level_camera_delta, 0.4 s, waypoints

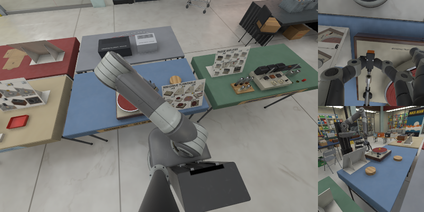R -44 890 469, 3 99 12, -97 5 -23, 12, tips 0 -21 176, 30 94 177, 0 14 178, -30 94 177. Base. Head -10 63. Camera 1030, 0 89 45, 100 0 0

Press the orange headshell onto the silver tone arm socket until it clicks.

R500498504496500501489t500510497i500500500m500485494r500501500 B500500500
